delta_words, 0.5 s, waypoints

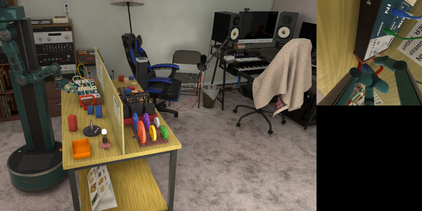R -640 868 1921, 77 63 -7, 63 -77 -1, 32, tips 0 29 106, 19 11 152, -19 11 152. Base. Camera 1792, 1 45 89, 100 -3 0

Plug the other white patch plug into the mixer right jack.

R left 49 up 7 near 7 tipnear 1 tipright 2 close 1t500500500i500500500m500500500 B500500500
